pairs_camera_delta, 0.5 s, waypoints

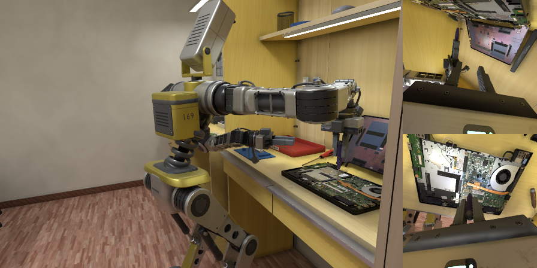R 457 63 862, 5 97 22, 68 12 -72, 13. L 336 27 982, 90 5 -43, 43 -22 87, 36. Base. Camera 399, -5 -97 -22

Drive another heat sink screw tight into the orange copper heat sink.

R: position x=+0 y=+4 z=+0 rotation rx=+2.4 ry=+43.5 rz=+9.7 grip=-13 | L: position x=+1 y=+0 z=+0 rotation rx=+0.0 ry=+0.0 rz=+0.1
